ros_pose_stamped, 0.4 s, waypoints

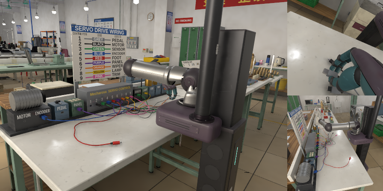R 384 -342 55, -4 -22 -97, -99 17 0, 11, tips 15 34 124, 23 60 125, 6 60 124, -10 41 56, -22 42 51. Base. Camera -340 811 403, 63 -74 -25, -75 -66 4
pose: {position: {x: 0.3845, y: -0.3424, z: 0.0550}, orientation: {x: 0.641, y: -0.759, z: 0.073, w: 0.085}}
gripper: {position: 0.0109}
thumb: {thumb_x: 0.0148, thumb_y: 0.0341, thumb_z: 0.1241}
index: {index_x: 0.0232, index_y: 0.0597, index_z: 0.1254}
middle: {middle_x: 0.0061, middle_y: 0.0604, middle_z: 0.1244}
ring: {ring_x: -0.0100, ring_y: 0.0414, ring_z: 0.0564}
little: {little_x: -0.0217, little_y: 0.0416, little_z: 0.0511}
base: {forward: 0.0000, left: 0.0000, turn_left: 0.000}

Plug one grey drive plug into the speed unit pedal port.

pose: {position: {x: 0.4020, y: -0.2218, z: 0.0830}, orientation: {x: 0.746, y: -0.656, z: 0.082, w: 0.075}}
gripper: {position: 0.0000}
thumb: {thumb_x: 0.0178, thumb_y: 0.0571, thumb_z: 0.1156}
index: {index_x: 0.0217, index_y: 0.0472, index_z: 0.1209}
middle: {middle_x: 0.0058, middle_y: 0.0509, middle_z: 0.1204}
ring: {ring_x: -0.0102, ring_y: 0.0429, ring_z: 0.0558}
little: {little_x: -0.0213, little_y: 0.0416, little_z: 0.0510}
